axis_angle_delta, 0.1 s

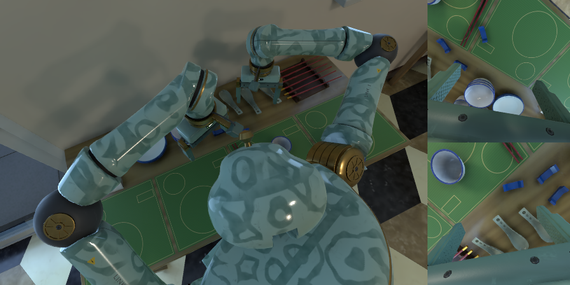R 443 -320 172, -7 9 -99, 76 65 1, 110. L 406 -70 273, 0 0 -100, 0 100 0, 110. Base. Camera 178 66 784, 37 -25 -89, -69 -71 -9

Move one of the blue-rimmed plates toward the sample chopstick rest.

right position: 0.1 0.2 -0.5; rotation: 0.92 0.39 0.00 0.7; gripper: 7.4
left position: 0.2 0.0 -0.2; rotation: 0.19 0.43 0.88 1.1; gripper: 7.0
